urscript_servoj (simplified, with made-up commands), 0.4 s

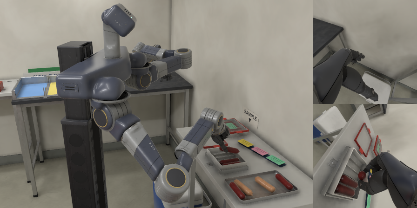R joints 29 59 -74 100 66 -63 -53, 478 36 81, 51 11 -86, -24 97 -2, 9, tips 15 29 124, 15 63 125, 7 45 63, -10 43 56, -22 42 51. L joints 53 100 86 92 -61 -111 -57, 165 626 201, 45 -30 -84, -37 -92 13, 96, tips 15 12 123, 21 -106 124, 4 -106 125, -13 -107 122, -28 -104 102. Torso joints 520. Base. Camera 361 -1078 694, -14 92 -36, 99 14 -1
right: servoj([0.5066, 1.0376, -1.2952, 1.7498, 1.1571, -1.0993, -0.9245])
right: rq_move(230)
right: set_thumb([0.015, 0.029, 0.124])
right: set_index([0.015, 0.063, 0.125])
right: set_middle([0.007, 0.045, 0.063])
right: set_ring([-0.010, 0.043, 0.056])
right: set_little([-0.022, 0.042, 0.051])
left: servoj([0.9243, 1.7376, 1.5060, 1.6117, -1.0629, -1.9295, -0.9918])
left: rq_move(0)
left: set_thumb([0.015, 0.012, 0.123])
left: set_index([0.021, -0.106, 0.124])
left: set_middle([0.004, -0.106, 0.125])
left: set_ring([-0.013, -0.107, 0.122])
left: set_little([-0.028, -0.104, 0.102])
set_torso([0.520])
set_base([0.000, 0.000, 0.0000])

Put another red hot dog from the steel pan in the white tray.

right: servoj([0.5075, 1.0421, -1.2977, 1.6973, 1.3331, -1.1051, -1.1394])
right: rq_move(255)
right: set_thumb([0.016, 0.043, 0.120])
right: set_index([0.017, 0.050, 0.121])
right: set_ring([-0.011, 0.044, 0.055])
right: set_little([-0.021, 0.041, 0.051])
left: servoj([0.9244, 1.7369, 1.5066, 1.6122, -1.0623, -1.9292, -0.9926])
set_base([0.000, 0.000, 0.0003])
